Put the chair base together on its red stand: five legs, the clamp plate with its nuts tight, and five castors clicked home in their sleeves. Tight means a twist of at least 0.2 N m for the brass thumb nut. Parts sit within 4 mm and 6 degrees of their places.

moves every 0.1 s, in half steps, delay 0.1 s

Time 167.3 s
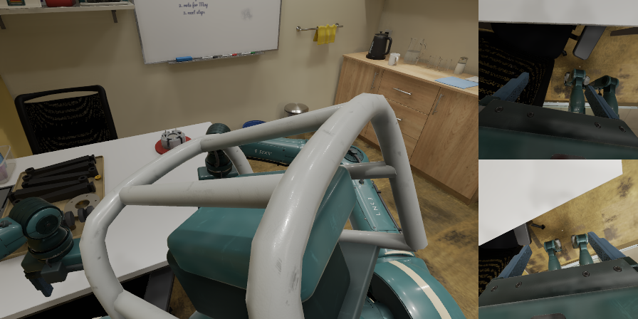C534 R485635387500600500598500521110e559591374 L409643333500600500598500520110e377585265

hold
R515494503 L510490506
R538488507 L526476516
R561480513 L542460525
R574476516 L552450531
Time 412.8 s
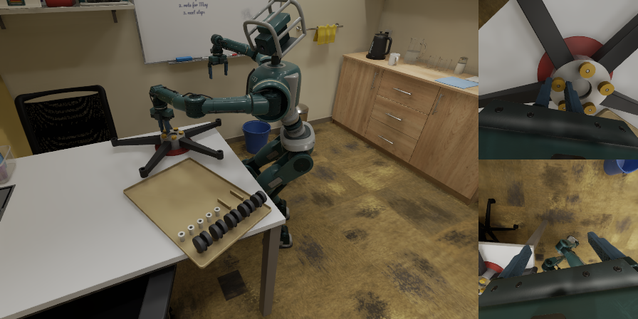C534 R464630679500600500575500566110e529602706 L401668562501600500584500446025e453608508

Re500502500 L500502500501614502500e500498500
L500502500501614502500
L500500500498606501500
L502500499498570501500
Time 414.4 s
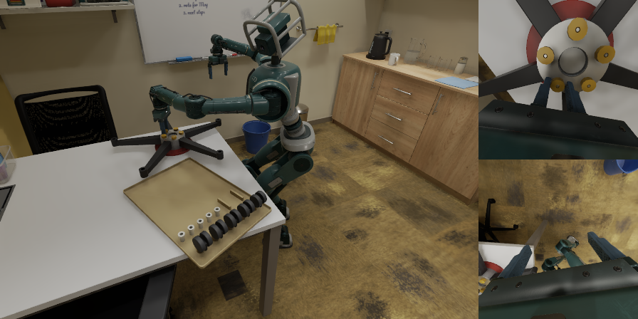C534 R464630679500600500575500566110e529602706 L400668562500600500483500401036e453609508

hold
L500494500
Re500502500 L500484500e500484500
L502472499500494500500
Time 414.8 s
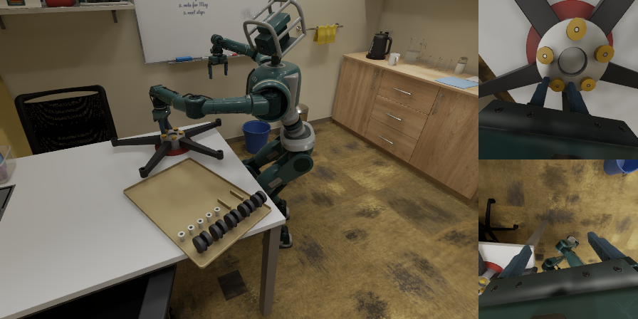C534 R464630679500600500575500566110e529602706 L401667562500600500483500402036e453608508

L504464495500486500500
L510466488500466500500
L518480479500442500500
L525492474500420500500
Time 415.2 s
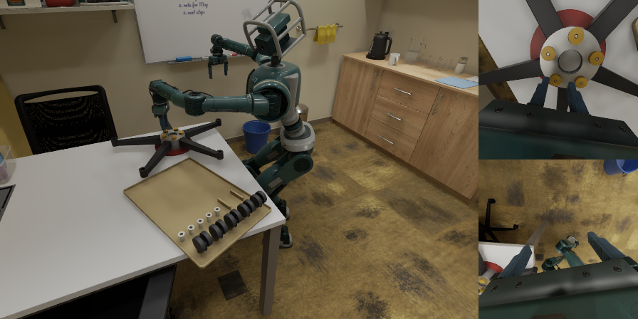C534 R464630679500600500575500566110e529602706 L403660560500600500507500400036e453605504

L528498467500406500500e509496452
L530500466502400499500e511492452
L530500466502398499500e514490452
L530502466501398497500
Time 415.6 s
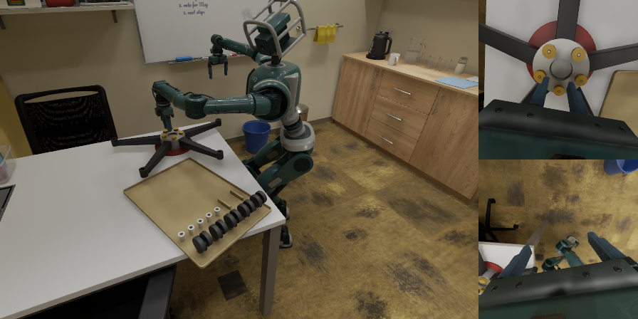C534 R464630679500600500575500566110e529602706 L409660553499600501569501428036e456603493

L530502466499398498500
L527504470499408498500
L523510475499424498500
L518514482500446500500
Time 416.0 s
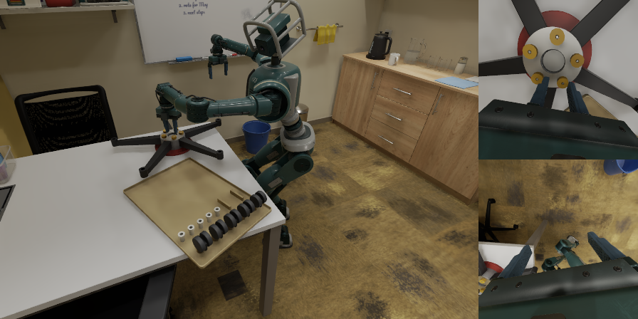C534 R464630679500600500575500566110e529602706 L414661547500600500599500485036e459604486

L509516491500470500500
L503512496
hold
L500500500500500500500
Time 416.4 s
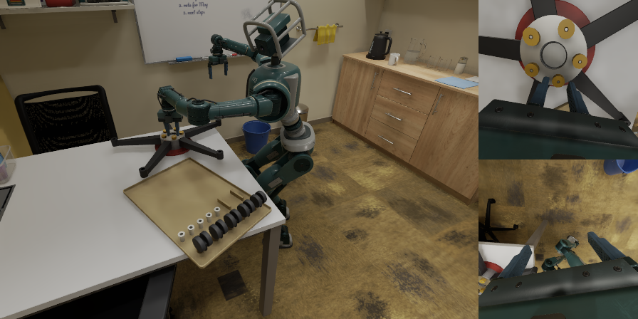C534 R464630679500600500575500566110e529602706 L415663546500600500600500498036e459605484

hold
L500500500
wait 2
L500518500
L500532500500500500471
L500528500e497508504
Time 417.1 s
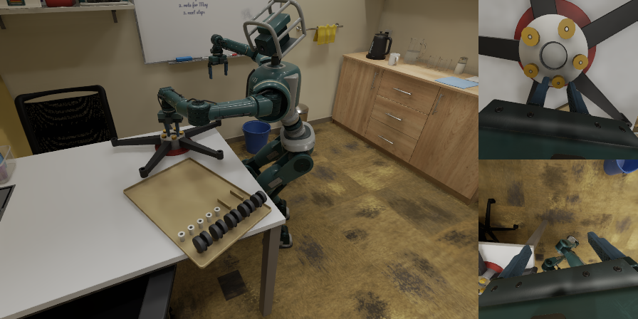C534 R464630679500600500575500566110e529602706 L415666546500600500600500498034e459607484

Le500498500
hold
L501500502500508500500
L501500502500544500500
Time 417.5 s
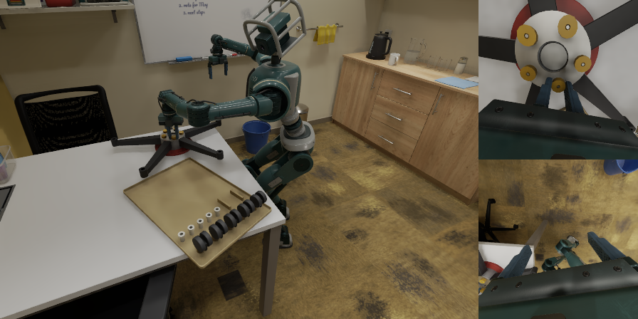C534 R464630679500600500575500566110e529602706 L415668546500600500600500497025e459607484

L501500502500586500500
Re500502500 L500500500500608500500e500498500
L500500500500612500500
L500500500500614500500
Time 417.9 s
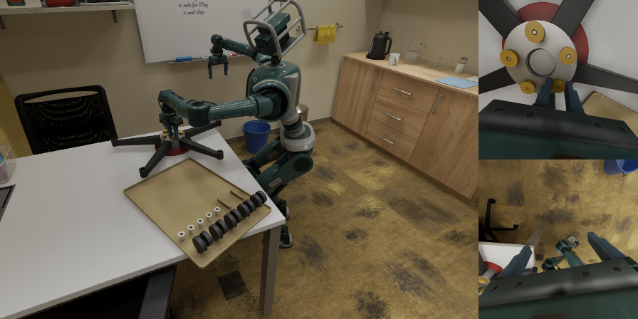C534 R464630679500600500575500566110e529602706 L415668546500600500576500435025e459607484

L500500500500614500500
L500500500500614500500e500500500
L500500500500608500500
L500500500500568500500
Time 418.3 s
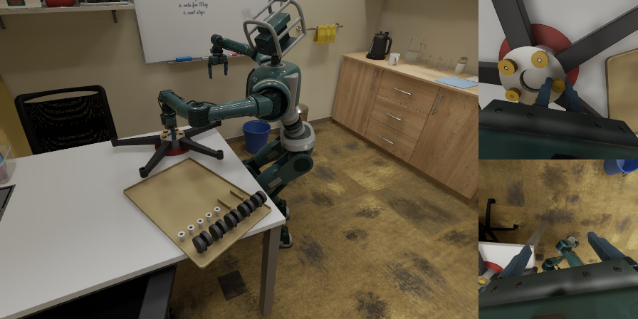C534 R464630679500600500575500566110e529601707 L415668546500600500507500400025e459607484

L500500500500528500500
hold
hold
L500500500500502500511
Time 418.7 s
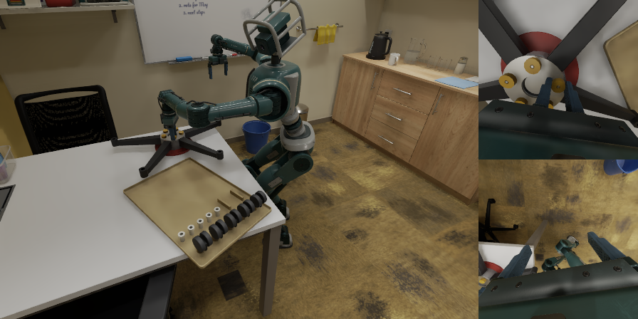C534 R464630679500600500575500566110e529601707 L415668546500600500496500400025e459608484

hold
hold
hold
L500498500
L500488500
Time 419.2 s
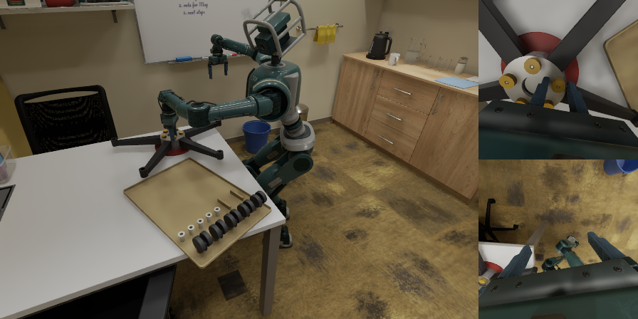C534 R464630679500600500575500566110e529601707 L415668546500600500495500400036e459608484

L502476499
L505460488500498500500
L511452474500494500500e514472475
L525462444500484500500e528476449
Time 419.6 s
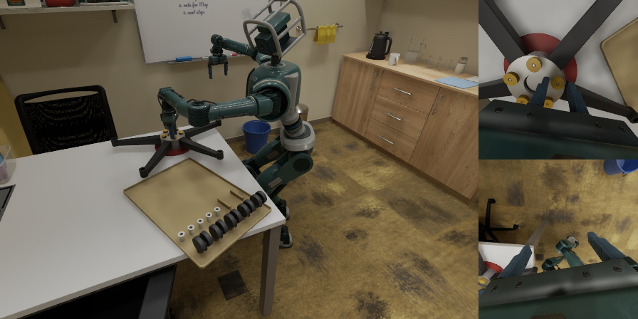C534 R464630679500600500575500566110e529602707 L416662544500600500496500400036e460604482

L538480417500478500500e547492421
L547496395502474499500e564500406
L551508386502470499500
L552512383499468498500
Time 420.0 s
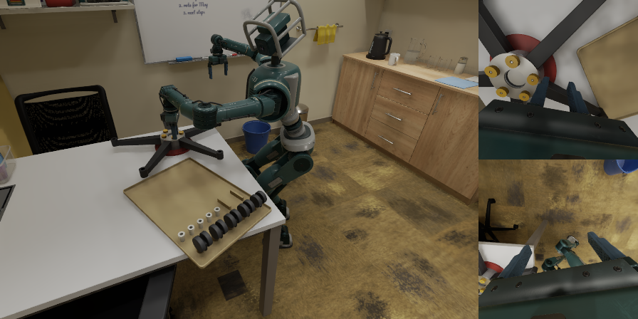C534 R464630679500600500575500566110e529602706 L424658526500600501512501401036e473603463

L552512383499470498497
L552514383499470498497
L554514382500470500500
L554514382500470500500
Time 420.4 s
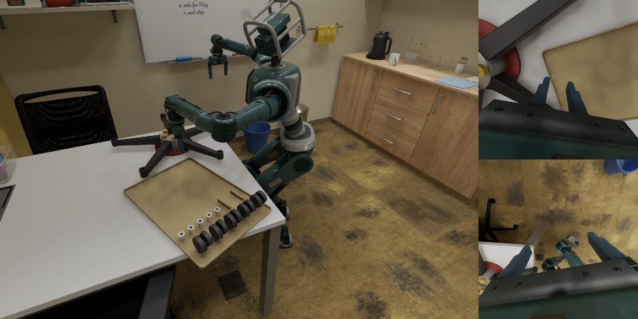C534 R464630679500600500575500566110e529602706 L434661501500600500534500406033e493606448

L554512382502470499500
L552512383501470497500
L552516383499470498500
L550524388499470498500
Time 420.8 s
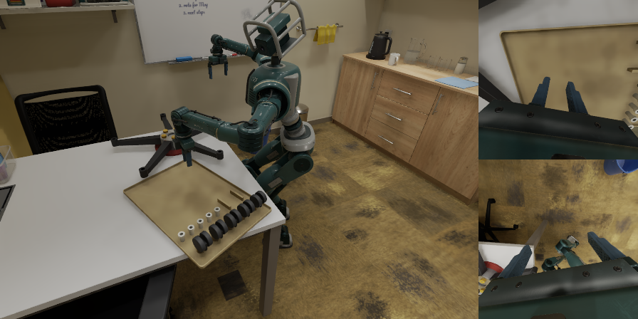C534 R464630679500600500575500566110e529602706 L445663477500600501554501416033e515609440

L546530397500472500500
L535532423500480500500
L523526452498488501500
L509514478497494499500
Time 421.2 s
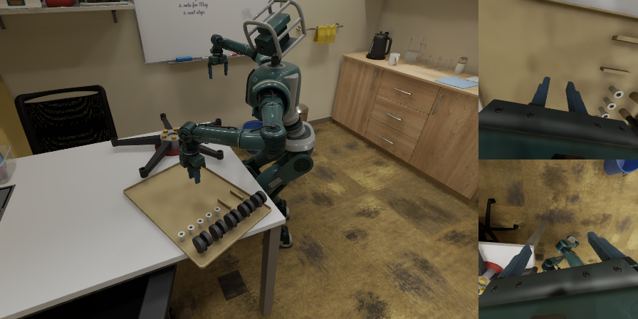C534 R464630679500600500575500566110e529602706 L454669458500600501567501426033e528609438

L503504492
hold
L500500500500500500500
hold
B496504499
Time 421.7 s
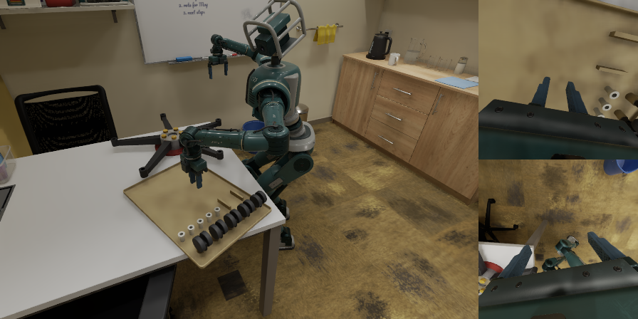C534 R464630679500600500575500566110e529602706 L454670456500600500569500427033e528609438

B489511499
B481519498
B474525497
B469530496
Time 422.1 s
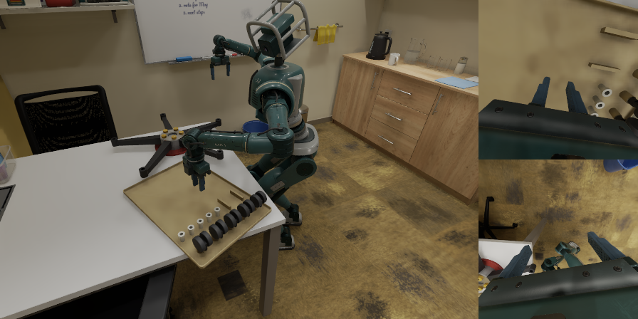C534 R470630672500600500575500566110e536602699 L460670449500600500568500427033e533609431

B466533495
B465534495
B467532496
B470529497
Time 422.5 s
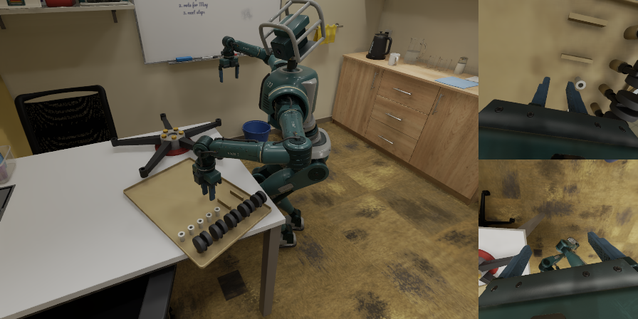C534 R485630658500600500576500565110e551602684 L471670435500600500567500426033e544609416

B476524497
B482518497
B490510498
hold
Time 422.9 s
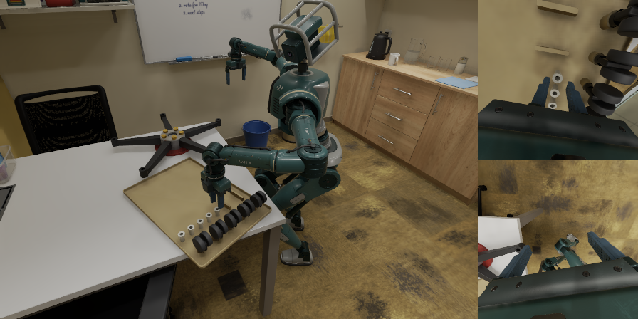C534 R493630650500600500577500564110e559602676 L478670427500600500567500426033e551609407

hold
hold
hold
hold
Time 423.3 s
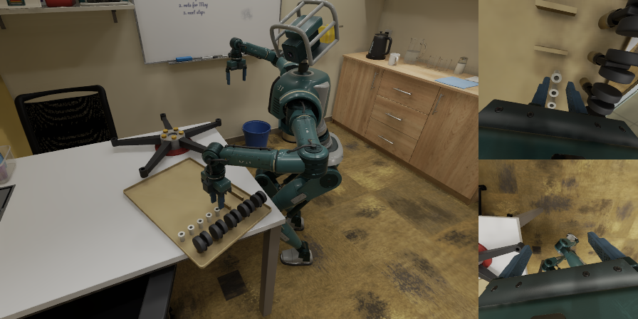C534 R493630650500600500577500564110e559602676 L478670427500600500567500426033e550609408

hold
L500504500500490500500
L499508498500480500500
L499510498500470500500
L498512496500468500500
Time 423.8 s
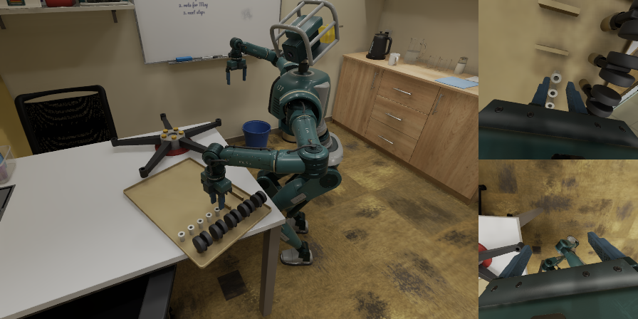C534 R493630650500600500577500564110e559602676 L478671427500600500576500435033e550609408

L499510498500474500500
L499506498500484500500
hold
L500500500
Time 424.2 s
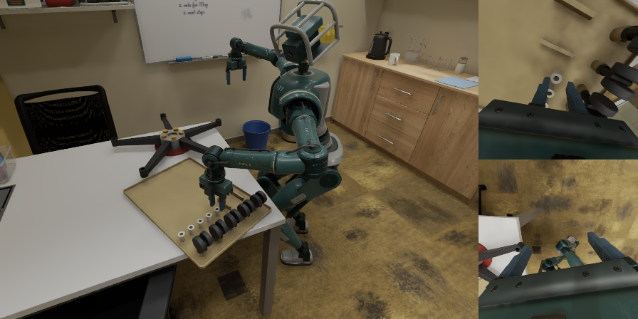C534 R493630650500600500577500564110e559602676 L477673427500600500584500445033e550609408

hold
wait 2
L497510504
L496520509
L497526506
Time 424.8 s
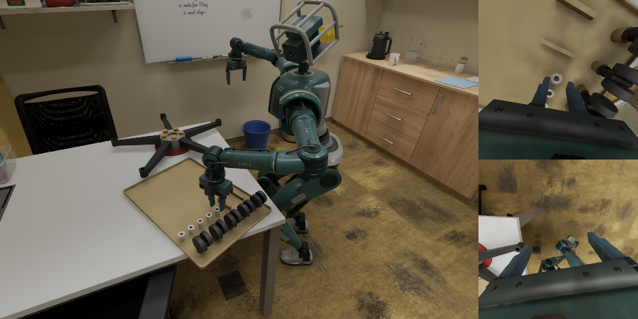C534 R493630650500600500577500564110e559602676 L477674427500600500583500445033e549609408

L499524503
hold
L500506500
hold
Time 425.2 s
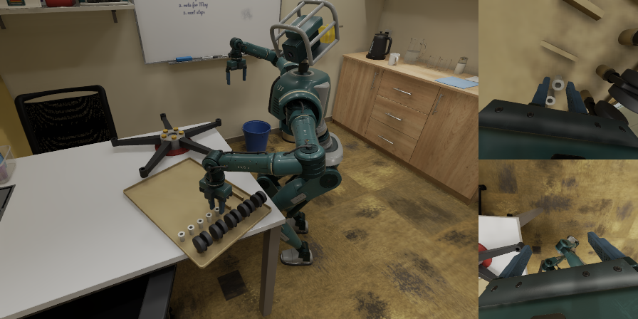C534 R493630650500600500577500564110e559602676 L477678428500600500583500445033e549609408

L500500500500500500483
hold
hold
hold
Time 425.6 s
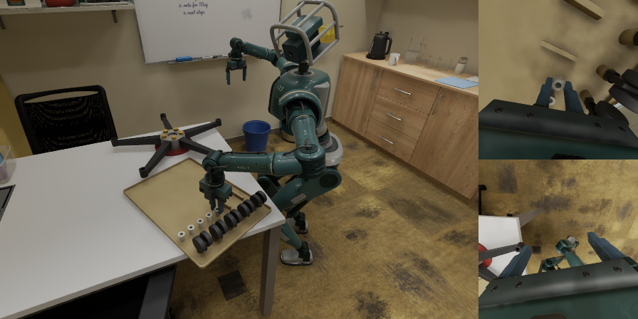C534 R493630650500600500577500564110e559602676 L477678428500600500583500445022e549609408

hold
L500500500500500500493
L500500500500500500504
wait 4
L500488500
L501472502
L500452509
L500440522
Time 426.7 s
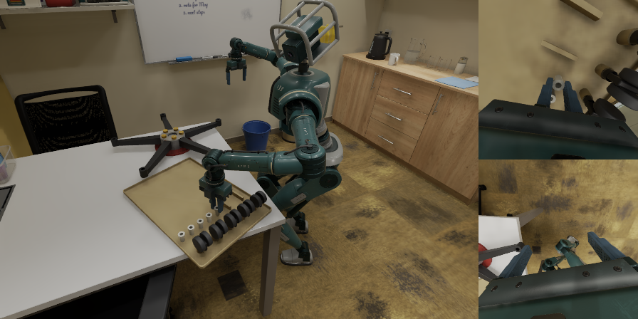C534 R493630650500600500577500564110e559602676 L477674428500600500584500445022e549609408

L499444555
L500458586499498498500
L498474614
L499484629
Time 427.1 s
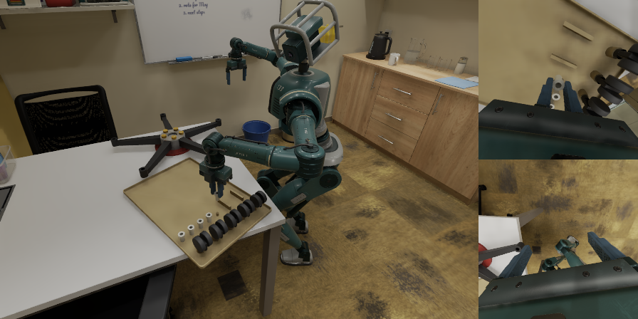C534 R493630650500600500577500564110e559602676 L477664441500600499584500446022e543609408

L500488635502498499500
Re502500499 L500488635e408494527
L500486635
L498486636500498500500
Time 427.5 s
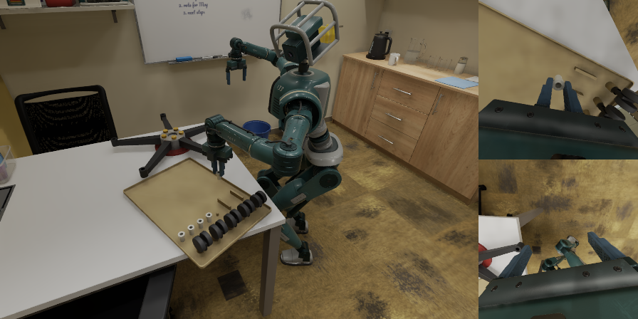C534 R493630650500600500577500564110e559602676 L477661469500600500585500447022e524608414

L500488635
L498488634500498500500
L498488636e393486589
L498492632500498500500e404482597
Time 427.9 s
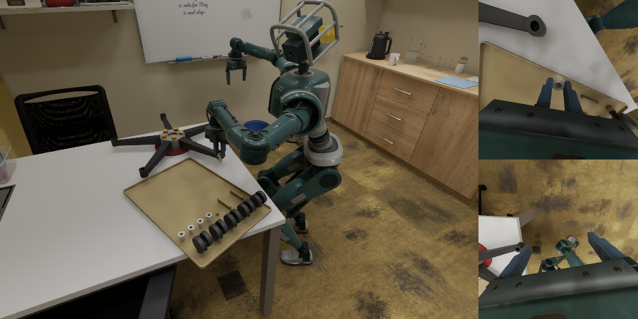C534 R493630650500600500577500564110e559602676 L477658498500600499585500448022e501606430

L500504613e424492592
L500516590
L499524555
L499524523
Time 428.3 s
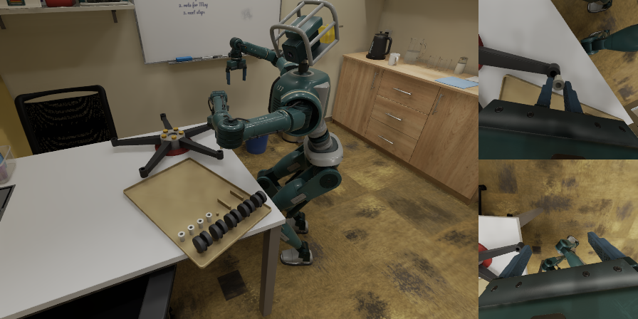C534 R493630650500600500577500564110e559602676 L477660520500600500585500448022e488606446

L498514505
L500506500
hold
hold
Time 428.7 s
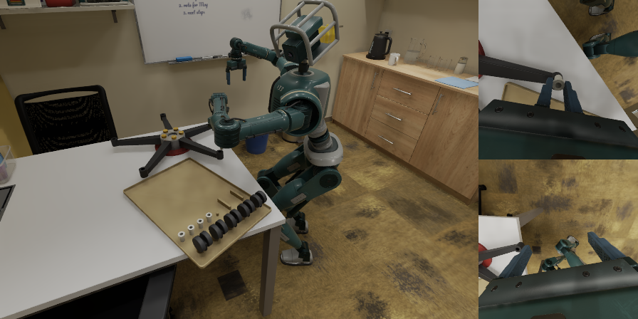C534 R493630650500600500577500564110e559602676 L477662521500600500586500448022e488607446

hold
L494502488511498494500
L486506478521498489500
L485508476521500489500
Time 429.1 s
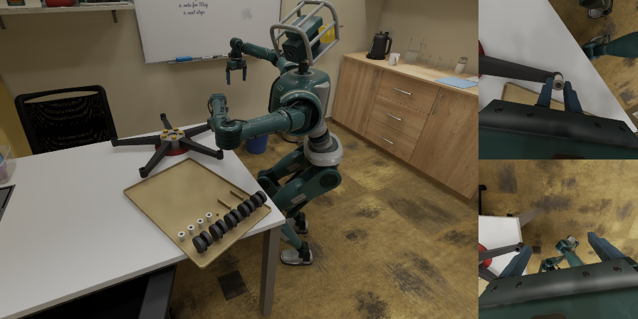C534 R493630650500600500577500564110e559602676 L476663518505599509586500449022e491609441

L490510485514500493500
L495510491506500495500
L497508495
L497510495498500501500
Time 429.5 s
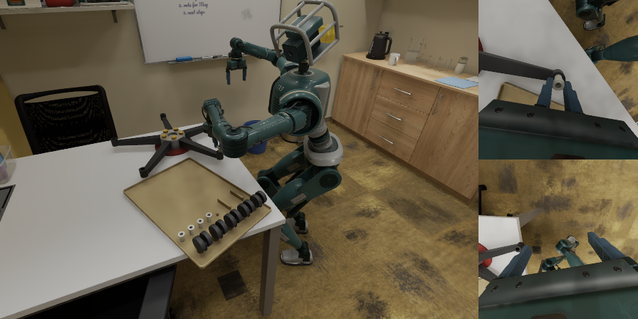C534 R493630650500600500577500564110e559602676 L475664517508599514586500449022e494611437

L498510496496500502500
L499512498489500506500
L501512502484500508500
L503512505480500510500
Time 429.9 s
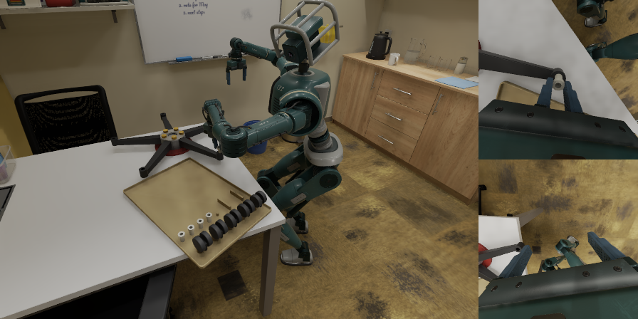C534 R493630650500600500577500564110e559602676 L475665517505600508586500448022e492610439

L504512507482500509500
L503512505488500506500
hold
hold
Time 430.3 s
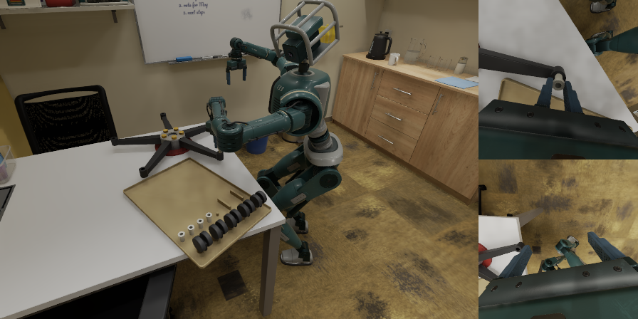C534 R493630650500600500577500564110e559602676 L475665517500600500586500448021e490609443

hold
L500502500511500494500
L499494498520500487500
L498492496520500487500
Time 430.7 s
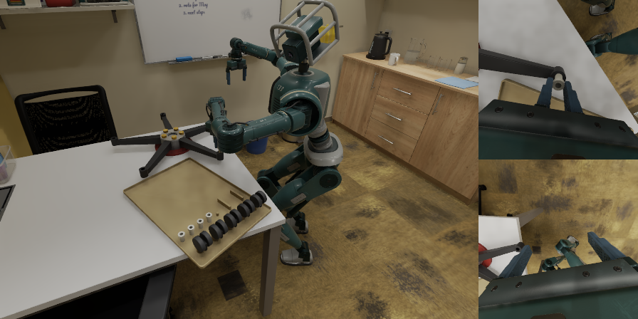C534 R493630650500600500577500564110e559602676 L475664517505599509586500448021e492610440

L500498496513500491500
L499502498507500496500
L498504496
L498506496
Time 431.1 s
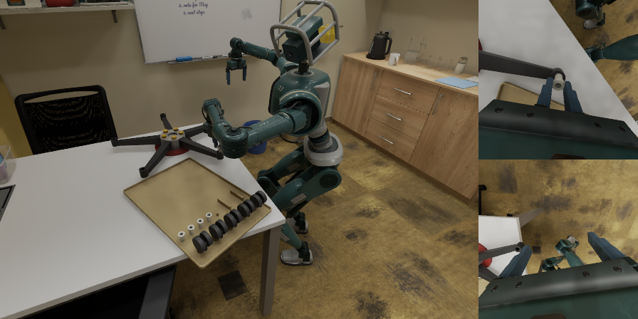C534 R493630650500600500577500564110e559602676 L475664517508599514586500448021e494611437

L498508496496500502500
L499510498489500506500
L501510502484500508500
L505510504480500510500
